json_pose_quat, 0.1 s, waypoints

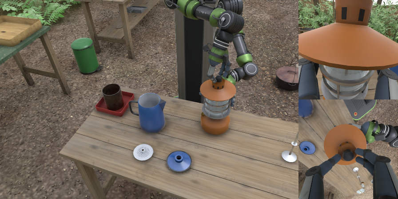R 503 241 308, -11 6 -99, -85 52 12, 35, tips 0 -27 145, 12 25 146, -12 25 146. L 498 241 184, 97 -21 -9, -21 -98 0, 126, tips 0 75 145, 12 -74 146, -12 -74 147. Base. Camera 1415 343 1002, -67 -33 -66, -35 93 -11
{"right": {"position": [0.503, 0.241, 0.308], "rotation": [0.034, 0.487, -0.871, -0.053], "gripper": 0.035, "thumb": [0.000, -0.027, 0.145], "index": [0.012, 0.025, 0.146], "middle": [-0.012, 0.025, 0.146]}, "left": {"position": [0.498, 0.241, 0.184], "rotation": [0.072, 0.733, -0.078, 0.672], "gripper": 0.126, "thumb": [0.000, 0.075, 0.145], "index": [0.012, -0.074, 0.146], "middle": [-0.012, -0.074, 0.147]}, "base": [0.000, 0.000, 0.000]}

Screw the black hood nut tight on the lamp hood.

{"right": {"position": [0.503, 0.240, 0.306], "rotation": [0.034, 0.519, -0.852, -0.052]}, "left": {"position": [0.498, 0.240, 0.184], "rotation": [0.074, 0.738, -0.079, 0.666], "middle": [-0.012, -0.074, 0.146]}}
